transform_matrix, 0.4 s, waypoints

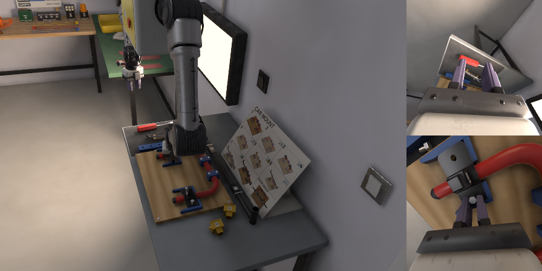R 50 -110 54, 8 29 -95, 96 -27 0, 13. L -37 321 207, 0 0 -100, 94 34 0, 34. Base. Camera -266 -1189 993, 31 75 -58, 94 -35 6
right matrix: 0.256 0.963 0.078 0.050 0.918 -0.268 0.293 -0.110 0.303 -0.003 -0.953 0.054; gripper: 0.013
left matrix: -0.335 0.942 0.003 -0.037 0.942 0.335 0.000 0.321 -0.001 0.002 -1.000 0.207; gripper: 0.034
base: 0.000 0.000 0.000

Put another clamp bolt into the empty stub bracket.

right matrix: 0.255 0.963 0.082 0.050 0.918 -0.268 0.291 -0.111 0.303 0.001 -0.953 0.053; gripper: 0.000
left matrix: -0.335 0.942 0.002 -0.037 0.942 0.335 -0.001 0.321 -0.002 0.002 -1.000 0.207
